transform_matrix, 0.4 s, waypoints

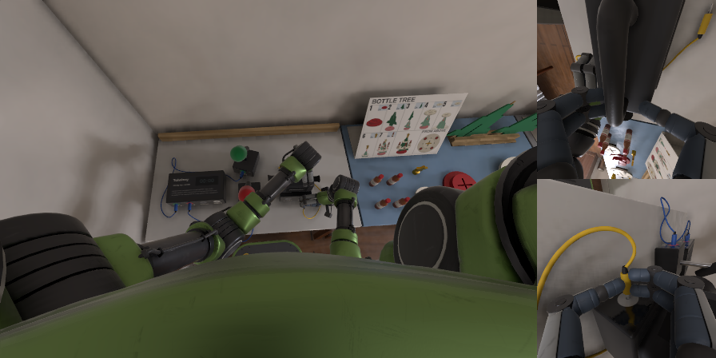R 325 -177 39, 0 78 -62, 4 62 78, 4, tips 0 -10 127, 12 10 130, -12 11 130. L 413 -193 151, -20 -19 -96, 98 -6 -19, 35, tips 0 23 125, 12 -29 130, -12 -29 131. Base. Camera 86 -3 984, 37 -3 -93, -9 -100 0
right matrix: -0.999 0.037 -0.004 0.325 0.020 0.623 0.782 -0.177 0.031 0.781 -0.623 0.039; gripper: 0.004; thumb: 0.000 -0.010 0.127; index: 0.012 0.010 0.130; middle: -0.012 0.011 0.130
left matrix: 0.024 0.979 -0.201 0.413 0.980 -0.063 -0.189 -0.193 -0.197 -0.193 -0.961 0.151; gripper: 0.035; thumb: 0.000 0.023 0.125; index: 0.012 -0.029 0.130; middle: -0.012 -0.029 0.131
base: 0.000 0.000 0.000

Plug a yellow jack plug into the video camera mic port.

right matrix: -0.999 0.038 -0.002 0.329 0.021 0.622 0.783 -0.179 0.031 0.782 -0.622 0.039; gripper: 0.000; thumb: 0.000 0.000 0.121; index: 0.012 0.001 0.124; middle: -0.012 0.002 0.125
left matrix: 0.022 0.973 -0.230 0.407 0.982 -0.065 -0.180 -0.192 -0.190 -0.222 -0.956 0.135; gripper: 0.052; thumb: 0.000 0.041 0.135; index: 0.012 -0.028 0.130
base: 0.000 0.000 -0.001
